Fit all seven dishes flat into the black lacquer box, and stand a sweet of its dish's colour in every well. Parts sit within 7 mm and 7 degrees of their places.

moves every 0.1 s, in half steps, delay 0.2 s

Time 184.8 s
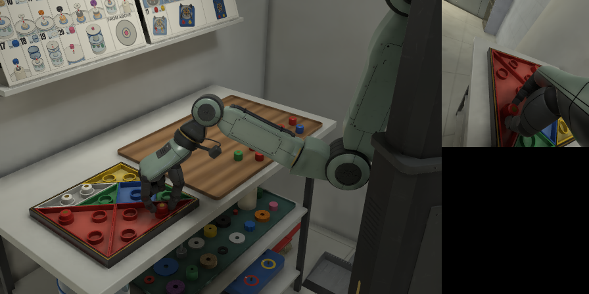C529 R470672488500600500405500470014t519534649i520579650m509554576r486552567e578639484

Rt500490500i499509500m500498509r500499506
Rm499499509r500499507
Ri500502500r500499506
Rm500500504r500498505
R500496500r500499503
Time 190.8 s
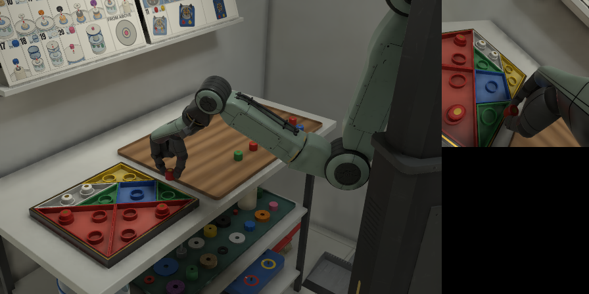C529 R470662510500600500415500553011t519534648i521575650m509554576r486552568e575638484

R405500430499504502500
R407504431t502509498
R415508438499502502500
R431514451
R456522468499502502500
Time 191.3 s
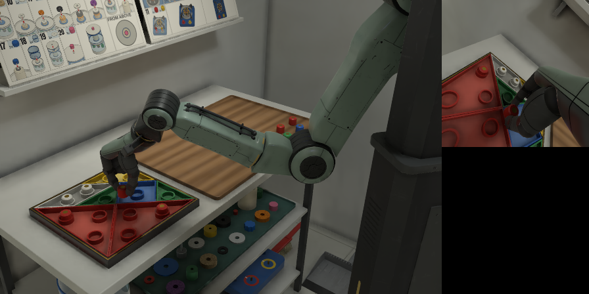C529 R443662491500600500417500556011t520534648i521575650m509554576r486552568e553631480

R480526487
R494518499
hold
hold
hold
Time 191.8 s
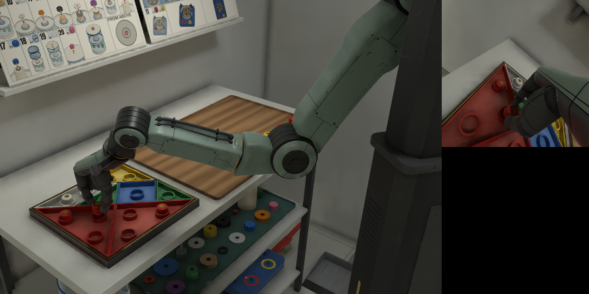C529 R432667482500600500418500558011t520534648i521575650m509554576r486552568e544627476

R501506503t501507499i500493498
R501514503t500502500i500498500
R501518503t500499500i500501500
R501516503
R500512500t500499500i500501500
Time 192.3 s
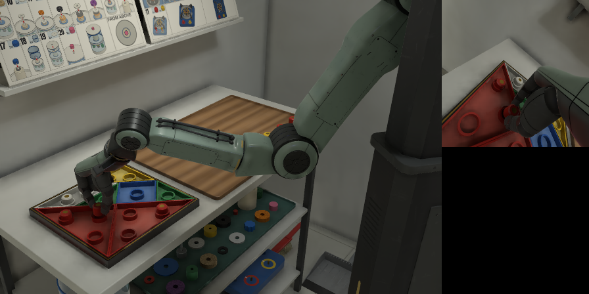C529 R432669483500600500418500557012t520534649i521575650m509554576r486552568e544627477

Rt500499500i500501500
Rt500497500i500503500
Rt500493500i499509500m500500502r500498504
Rt500490500i499512500m500498508r500499506
Rt500491500i499511500m500498509r500499506
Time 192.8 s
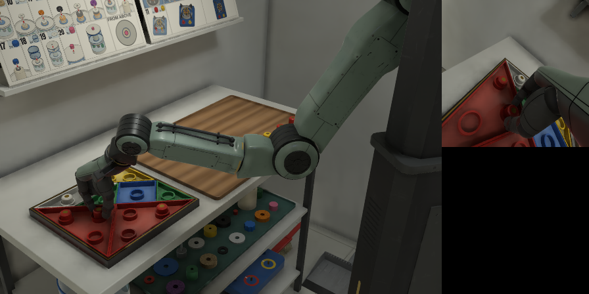C529 R432672483500600500418500558015t520532649i521578650m509554576r486552568e545627477

Rt500495500m499498509r500499507
Rm499500506r500499506
R502498501t499496500r500499505
R502482501i499502500m500501502
R506466505t498496500
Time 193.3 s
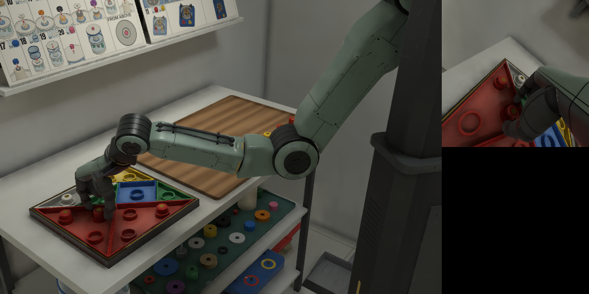C529 R432671483500600500418500557028t520524648i520590650m508552587r486549577e545627477

R529464526t499499501i499500500m500500501
R555472551t500501500i500499500m500500501
R577484569
R589492580
R591500586
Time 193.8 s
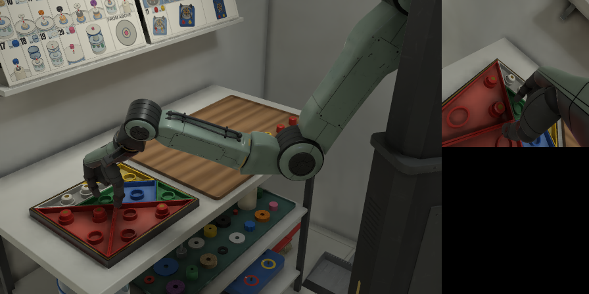C529 R439664489499600500418500557032t519520649i519591650m508552589r486549580e549630479

R589502585
R592502584
R592500584
R592500584
R592502584
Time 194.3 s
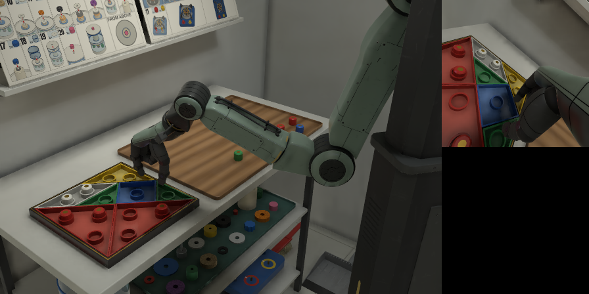C529 R463663512499600499418500557031t519521648i520591650m508552589r486549580e571637485

R590502583
R589500585
R590500583
R590502583
R588500582
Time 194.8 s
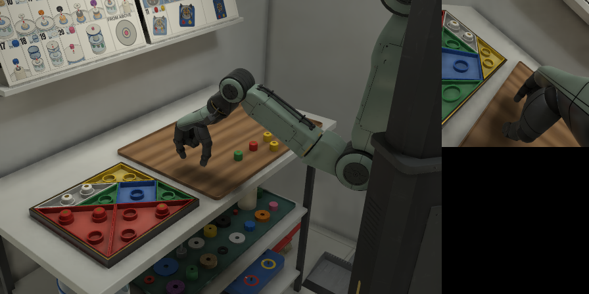C529 R489663535499600499418500557031t519521648i520591650m508552589r486549580e587640485

R585500580
R585500580
R586502578
R581502574
R573504567
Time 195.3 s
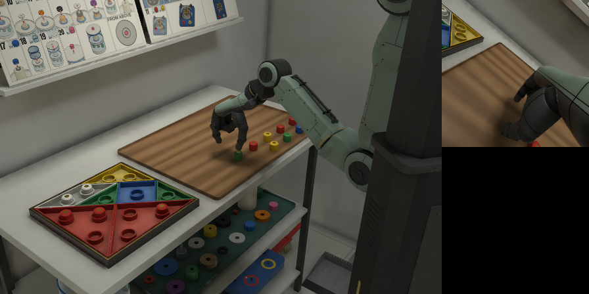C529 R513663558499600499418499557031t519521648i520591650m508552589r486549580e592640484

R551510549
R527520525
R511516510
hold
hold
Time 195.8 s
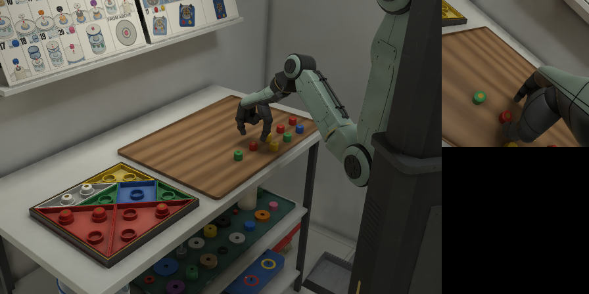C529 R530666573499600499418500557031t519521648i520591650m508552589r486549580e592640487

R498518499i500498500
R498532499t500504500i500495500
R500530500i500494500
R500520500t500504500i500494500
R500510500t500504500i500494500
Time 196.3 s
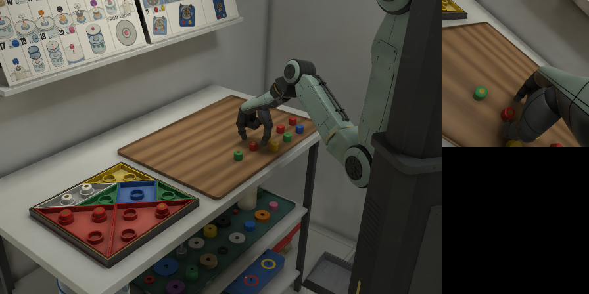C529 R530670573500600500418500557030t519522648i520589650m508552589r486549580e592640486

R500504500i501494500
Rt500504500i501494500
Rt500504500i501494500
Rt500504500i500494500
Rt500504500i500494500
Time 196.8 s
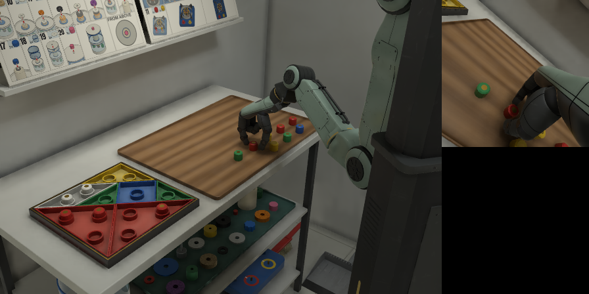C529 R531673573500600500418500557020t520528649i521580650m508552589r486549580e593640485

Rt500504500i501494500
Rt500501500i500498500
Rt500503499i501495498m500500499
R500498500t500507498i501492497m500500497r500500497
R500482500t501511498i502489497m500500496
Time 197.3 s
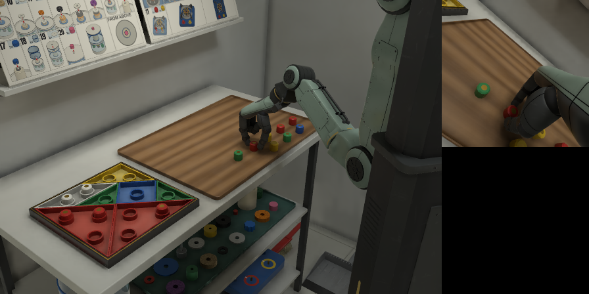C529 R531673573500600500418500557013t520531649i521574651m508552590r486549580e593640485

R496462495t501511498i501491498m500500496r500500496
R475452474m500500496r500500497
R454454449i501490497m500500496r500500497
R438470429m500500496r500500497
R425486418m500500496r500501497
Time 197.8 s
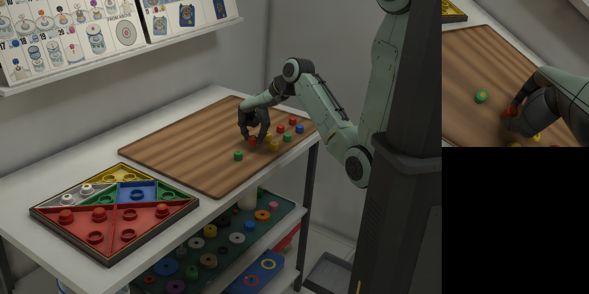C529 R528666571500600500418500558012t520532649i521573650m508553585r486549575e592640486

R423494415
R424498416m500500496r500501497
R425502418
R424500417m500501497r500501497
R424500417
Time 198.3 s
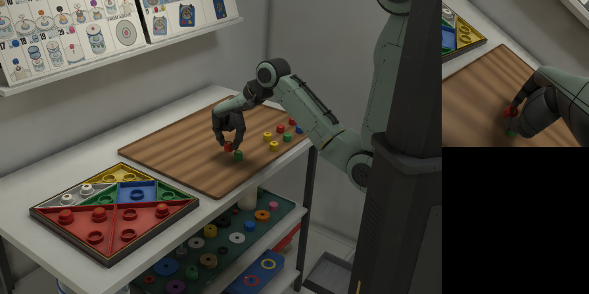C529 R508662549501600500418500558012t520532649i521573650m508553579r486550571e593640482

R423500415
R422500412r500501499
R418500410
R416500409
R418500410
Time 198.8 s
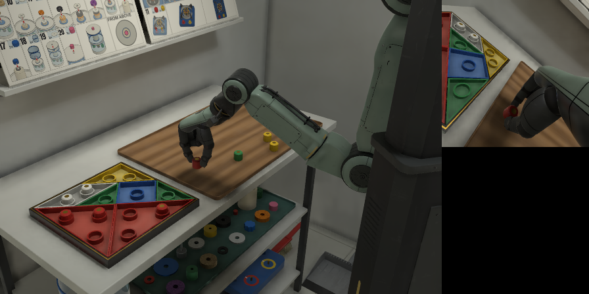C529 R487662525500600500418500558012t520532649i521573650m508554576r486551568e587640484

R418500410
R416500409
R421504414
R429508420
R445516437
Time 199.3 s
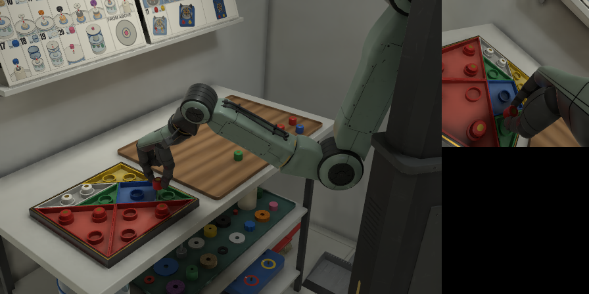C529 R463662499500600500418500558012t520532649i521573650m508554576r486552568e570637482

R467526465
R487524486
R497512496
hold
hold
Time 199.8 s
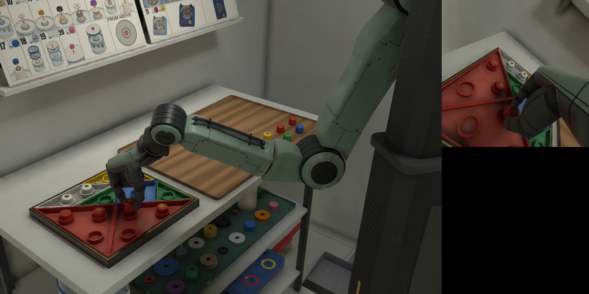C529 R450667485500600500418500558012t520532649i521573650m508554576r486552568e560634478

R498504504t501506499i501495499
R497508505t500501500i500499500
R498514504t500499500i500501500
R500518500
R503516499t500499500i500501500
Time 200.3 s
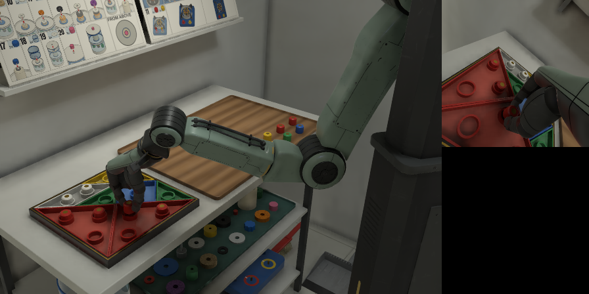C529 R450668486500600500418500557013t520532649i521574651m508554576r486552568e560634478

R500510500t500499500i500501500
Rt500495500i499504500
Rt500493500i498512499m500500502r500498505
Rt500491500i498517499m500499508r500499506
Rt500492500i499513499m500499506r500499506
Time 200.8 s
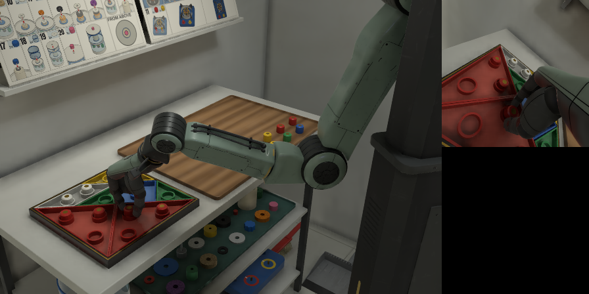C529 R450672486500600500418500557016t520529649i521576651m508554576r486552568e561635478

Rt500495500i500506500m500500507r500499506
Rt500499500m500500507r500499505
R500498500t500502500i500503501r500498505
R500482500
R504466505i500503501
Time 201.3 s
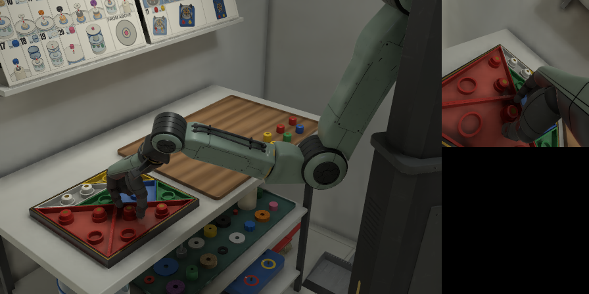C529 R450672486500600500418500557032t520519649i520589650m508553586r486549577e561635478

R526464525i500501500
R554472548i500499500
R575482568
R586492578
R588498582
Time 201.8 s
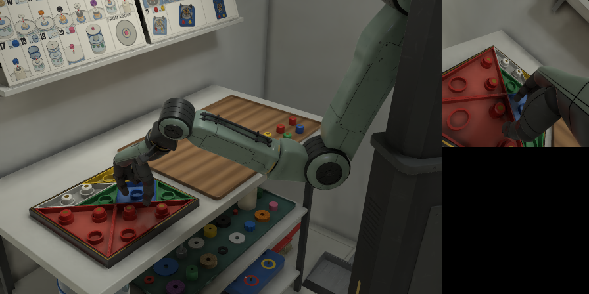C529 R456664491500600500418500558032t520522649i520592650m508553589r486548580e565636480

R588502582
R591502581
R589500580
R588500582
R587502579
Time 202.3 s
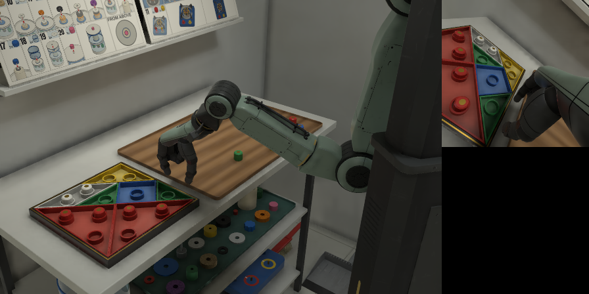C529 R481663513499600499418500557031t520522649i520591650m508553589r486548580e586640483

R585502576
R582502576
R578500575
R578500572
R577500569
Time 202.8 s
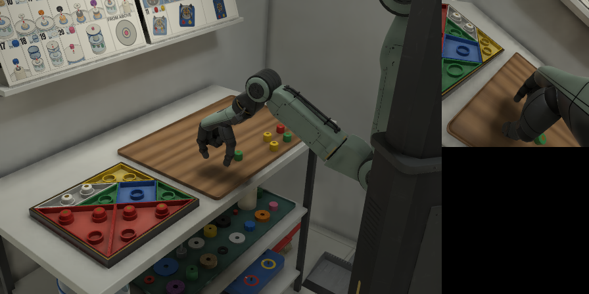C529 R505663535499600499418500557031t520522649i520591650m508553589r486548580e598640478

R575502568
R575502568
R577502569
R576500571
R572500569
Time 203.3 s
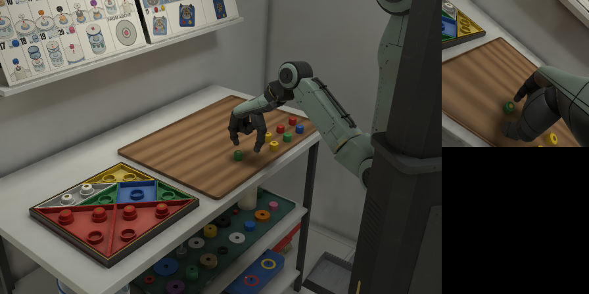C529 R526663555499600499418499557031t520522649i520591650m508553589r486548580e598640476

R568504565
R550512546
R527520525
R509516509
hold
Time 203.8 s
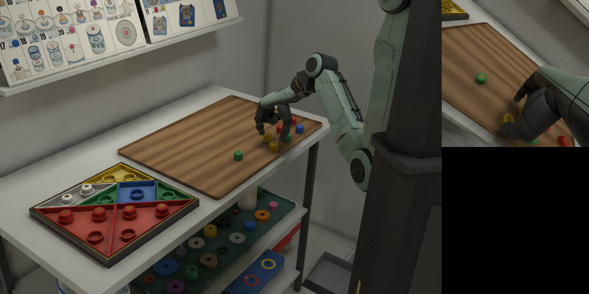C529 R545665572499600499418499557031t520522649i520591650m508553589r486548580e594640482

hold
hold
R500516500t500501500i500498500
R500532500t500505500i500494500
R500530500i500494500
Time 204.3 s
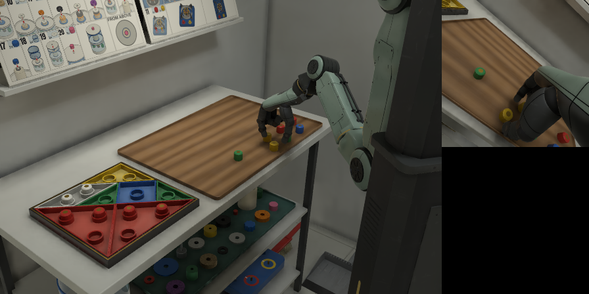C529 R546667573500600500418500557031t520522649i520591650m508553589r486548580e594640482

R500520500t500505500i500494500
R500512500t500504500i501493500
Rt500504500i501493500
Rt500505500i501493500
R501500498t499505500i500493500
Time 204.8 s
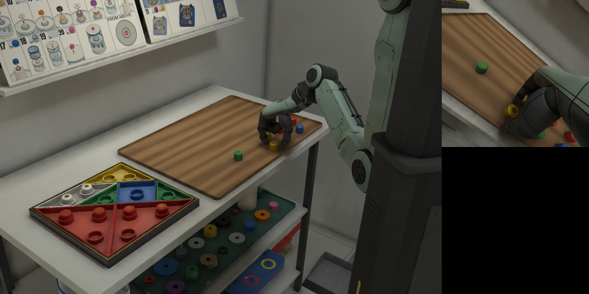C529 R546673573500600500418500557022t520527649i520584650m508553589r486548580e595640480

Rt499505500i500493500
Rt500505500i501493500
Rt501502499i501496499
Rt501506498i501493497m500500499r500501498
Rt501510497i501490496m500500496r500500496
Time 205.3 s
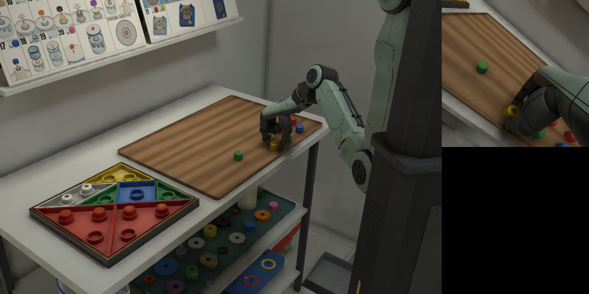C529 R546673573500600500418500557012t519532649i521575651m508553589r486548580e595640480

R500496500t500512497i501490497
R500482500m500500496r500500496
R494464499t501511498m500500496r500500497
R472454488500498500500m500500496r500500497
R444454473500494500500m500500496r500501497
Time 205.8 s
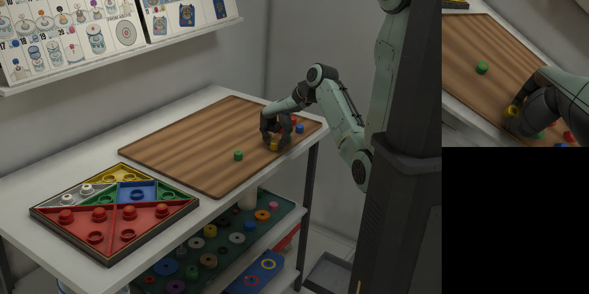C529 R546671573500600500418500557011t519533648i521574650m508553585r486548576e595640481

R417468461500494500500
R399484456500492500500m500500496r500501497
R392494453500492500500
R393498451499492502500m500500497r500501497
R393500449499492502500m500501497
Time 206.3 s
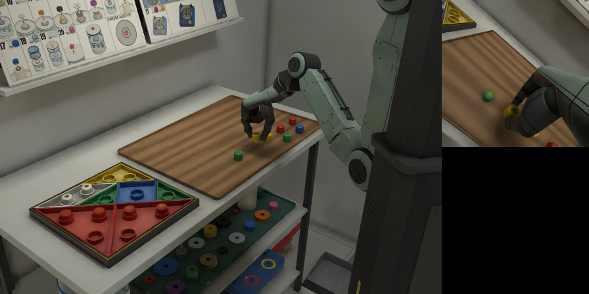C529 R529662565501600500416500554011t520533649i521574650m508553580r486549571e593640484

R391500450499492502500
R391500450499492502500r500502499
R393500451499492502500
R391500450501492503500
R391500450500492504500
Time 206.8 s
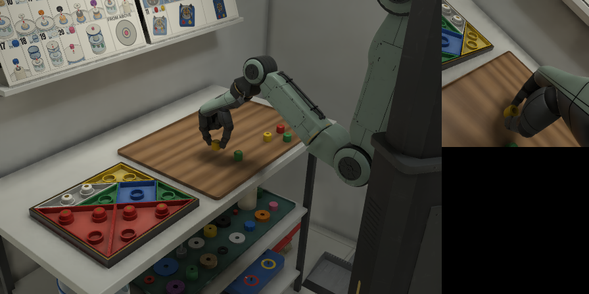C529 R499662551501600500412501547012t520533649i521574650m508554576r486551568e585640489

R393500451498492504500
R390502452499492502500
R392502453499492502500
R393502451499490502500
R403508456501492503500
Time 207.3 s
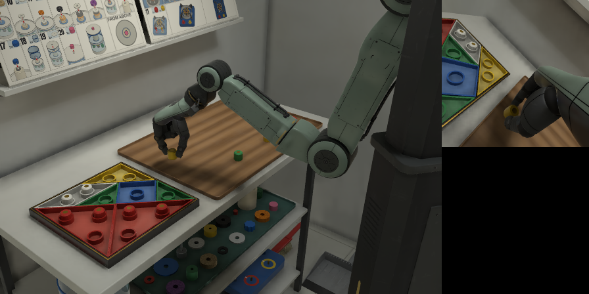C529 R468662537501600500409501541012t520533649i521574650m508554576r486552568e569636494

R418514462501494503500
R447522477
R474528489499498502500
R492520498
R499506502
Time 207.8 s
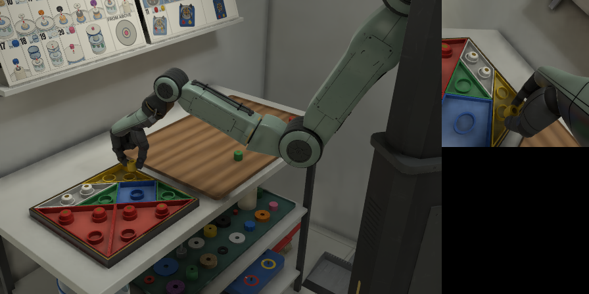C529 R444665526501600500406501535012t520533649i521574650m508554576r486552568e553630495

hold
hold
R497504501t500505499i501495499
R496508503t500501500i500499500
R497514501t500499500i500501500
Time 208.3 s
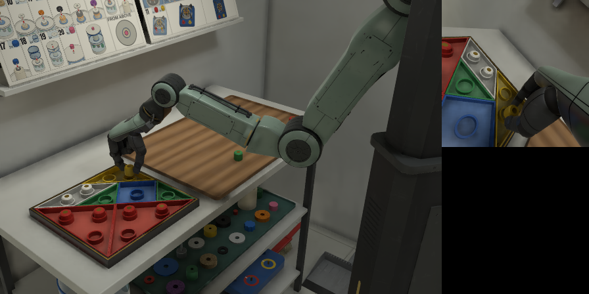C529 R443667526500600500406500534012t520533649i521574650m508554576r486552568e553630495

R500520500
R500516500t500499500i500501500
R500508500t500499500
Rt500495500i499505500m500500501r500500501
Rt500492500i498510499m500500502r500498505
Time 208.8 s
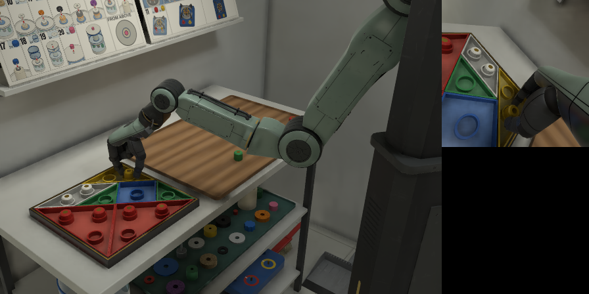C529 R443671526500600500406500534014t519532649i521576651m508554576r486552568e553630495

Rt500490500i498513499m500498508r500499506
Rt500492500i499511500m500499505r500499506
Rt500496500i500506500m500498509r500499506
Rt500499500m499500507r500498505
R500498500t500501500m499500507r500498504
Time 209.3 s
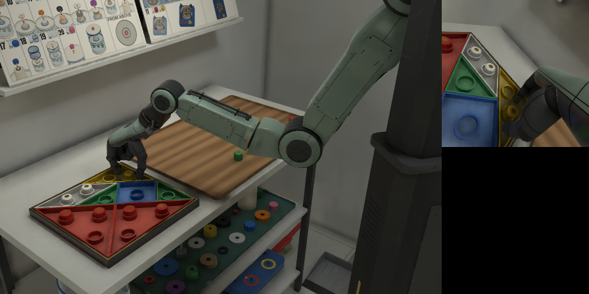C529 R443672526500600500406500534030t519522649i519589650m508552582r486551573e553630494

R500482500r500499503
R506464505
R534462525500502500500
R566472546500504500500i500499500
R588484560500506500500
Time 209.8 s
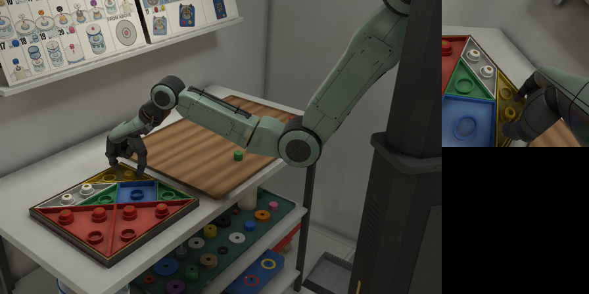C529 R443668526500600500406500534031t519521649i520591650m508552589r486548580e553630495

R600494568500506500500
R603500571498506499500
R603500571499508497500
R603502571501508498500
R604502572501508498500
